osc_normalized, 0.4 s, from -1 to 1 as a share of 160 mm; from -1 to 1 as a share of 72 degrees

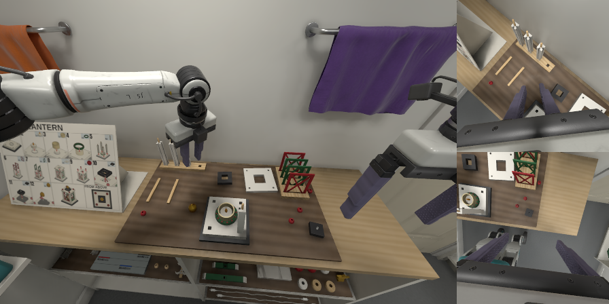R 333 -275 1097, 0 0 -100, 0 -100 0, 128. L 537 157 1016, 16 19 -97, 75 -66 0, 35. Base. Head 4 40. Camera 155 7 1376, 76 6 -64, 8 -100 0

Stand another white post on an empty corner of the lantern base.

[0.000, 0.000, 0.000, 0.000, 0.000, 0.000, -1.00, 0.305, 0.285, -0.081, -0.003, -0.001, -0.487, 0.46, 0.000, 0.000, 0.000, 0.000, 0.000]
